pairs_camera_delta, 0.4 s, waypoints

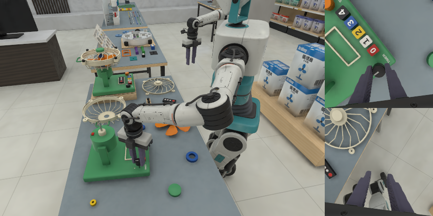R 200 -325 1370, 2 81 58, 84 -33 43, 38. L -103 230 835, 3 81 59, 91 22 -35, 29. Base. Camera 756, -2 -81 -59

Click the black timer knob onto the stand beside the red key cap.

R: position x=+1 y=+0 z=+0 rotation rx=-0.1 ry=+0.0 rz=-0.2 | L: position x=+1 y=+20 z=+15 grip=-29 | base forward=+0 left=+0 turn_left=+0.0
